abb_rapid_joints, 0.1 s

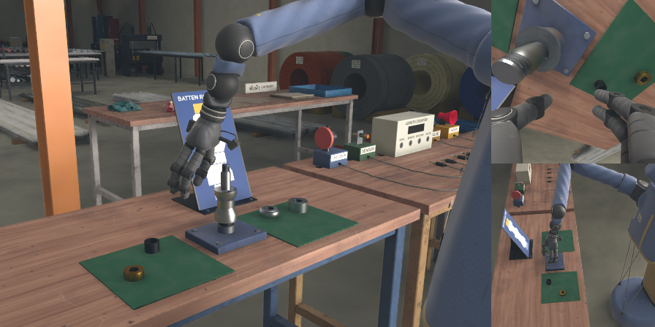R joints 114 29 -116 108 -60 -1 63, 816 -65 149, 31 12 -94, -28 96 3, 70, tips 0 -47 176, 15 45 177, -15 45 178. Torso joints 645. Base. Camera -12 777 508, 59 -76 -25, -79 -61 1
MoveAbsJ [113.9,29.2,-115.8,108.5,-60.1,-1.3,62.7], vmax, fine, tool0;
g_MoveTo 70.0;
Set_thumb [0.0,-47.1,176.1];
Set_index [15.2,45.4,177.5];
Set_middle [-15.2,45.4,178.1];
Set_torso [645.3];
Set_base [0.0,0.0,0.0];

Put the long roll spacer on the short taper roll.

MoveAbsJ [110.7,25.0,-115.4,104.6,-59.0,-3.3,63.2], vmax, fine, tool0;
g_MoveTo 70.1;
Set_thumb [0.0,-47.5,176.1];
Set_index [15.2,45.3,178.5];
Set_middle [-15.2,45.2,178.4];
